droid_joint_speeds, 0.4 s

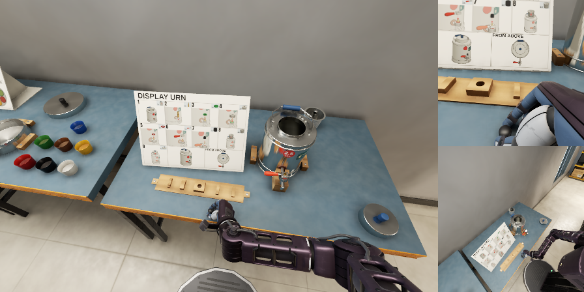R joints 32 24 -95 105 -22 -65 135, 362 76 13, 16 58 -80, 96 -27 0, 6, tips 13 23 105, 13 47 106, 6 37 62, -8 34 55, -18 32 50. Torso joints 760. Base. Camera 125 10 676, 62 10 -78, 15 -99 0

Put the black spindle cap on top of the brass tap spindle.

[0.02, 0.00, -0.01, 0.03, 0.02, -0.03, -0.01, 1.00, 0.002, 0.008, -0.001, 0.000, -0.005, 0.001, 0.000, 0.000, -0.007, 0.000, 0.000, -0.005, 0.001, 0.001, -0.005, 0.000, 0.000, 0.000, 0.000]
